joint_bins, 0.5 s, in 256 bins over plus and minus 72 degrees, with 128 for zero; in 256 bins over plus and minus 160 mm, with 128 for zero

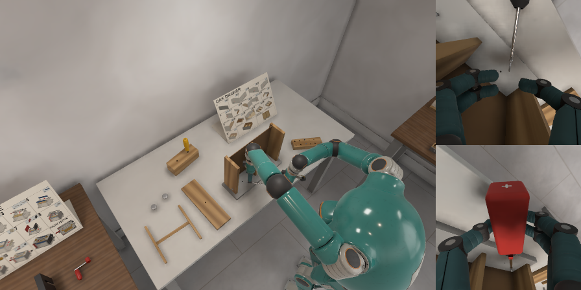R joints 57 40 -42 122 -124 101 136, 411 -85 62, 16 15 -98, -47 88 6, 35, tips 0 -26 144, 12 26 147, -12 26 146. L joints 128 18 -131 60 -35 59 164, 567 -6 113, 0 0 -100, -53 85 0, 26, tips 0 22 130, 12 -21 130, -12 -21 131. Torso joints 451. Base. Camera 223 682 1403, 38 -47 -80, -79 -61 -2

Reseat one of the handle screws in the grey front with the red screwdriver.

128 130 127 130 129 127 129 40 128 128 128 128 128 128 128 128 128 130 130 128 131 127 127 127 51 128 128 128 128 128 128 128 128 128 128 128 128 128
